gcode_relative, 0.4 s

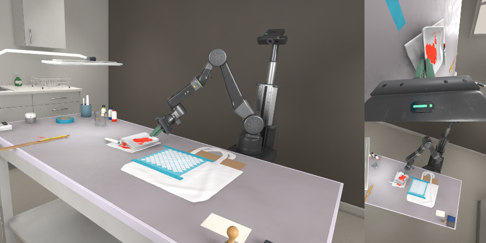R 463 -422 36, 78 -21 -59, 57 -15 80, 4. Camera 1458 490 450, -79 -57 -23, -59 80 7

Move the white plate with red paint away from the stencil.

G91 G1 X-0.5 Y-0.6 Z7.4 A-1.5 B-5.5 C0.0 S0.0
